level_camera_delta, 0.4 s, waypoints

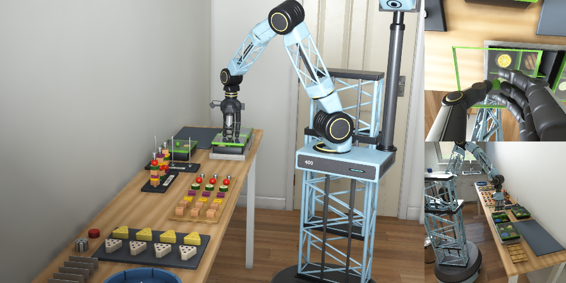R 90 686 2575, -1 100 -1, 17 1 98, 15, tips 0 -18 175, 30 15 177, 0 21 178, -30 15 177. Base. Camera 1688, 0 27 96, 100 0 0

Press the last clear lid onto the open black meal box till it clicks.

R506514565501500500486t500504498i500500500m500495499r500500500 B500500500
